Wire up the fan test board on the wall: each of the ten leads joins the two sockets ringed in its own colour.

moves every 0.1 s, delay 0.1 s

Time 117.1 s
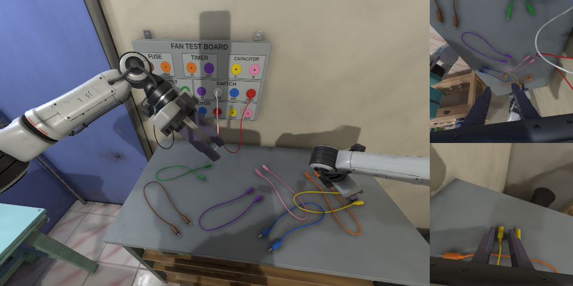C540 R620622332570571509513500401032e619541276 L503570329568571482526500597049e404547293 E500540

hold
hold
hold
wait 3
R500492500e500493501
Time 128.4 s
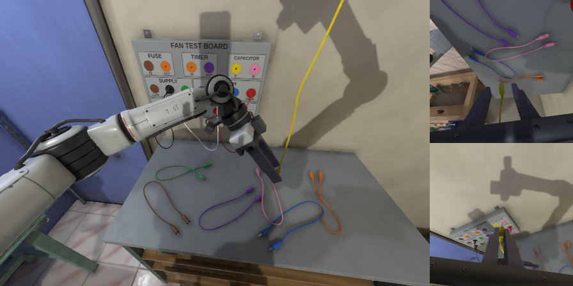C540 R545477333486558580577557472011e607489265 L542583321561575475526511596034e436547302 E500540

L500500500500500500476
hold
hold
hold
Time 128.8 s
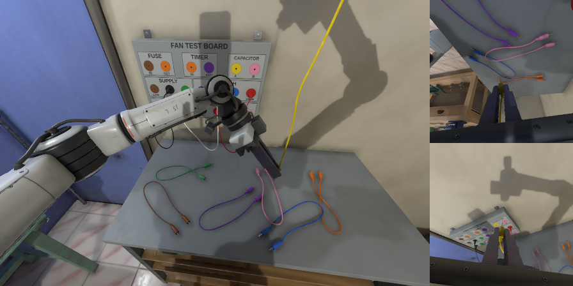C540 R545477333486558580577557472011e607489265 L542583321561575475526511596011e436547302 E500540

hold
hold
R499503501500499501500 L498497503503502500500
R498506503500499502500 L495492506508504500500
R497508504500499503500 L491487510513507501500
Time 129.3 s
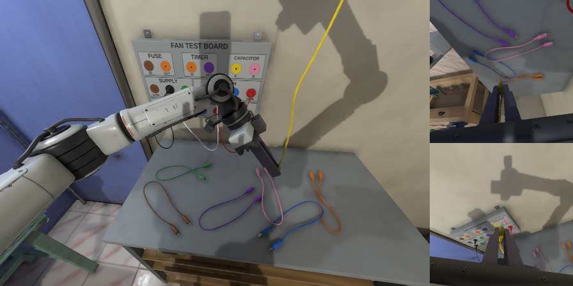C540 R544478334485558580577558473011e608489265 L542582321561576476528508596010e436546302 E500540

R496511505501498503500 L488482514518510501500
R495514507501498504500 L485479518523513501500
R494517509501498505500 L483478522527515501500
R492520510501497506500 L482478524528516503500
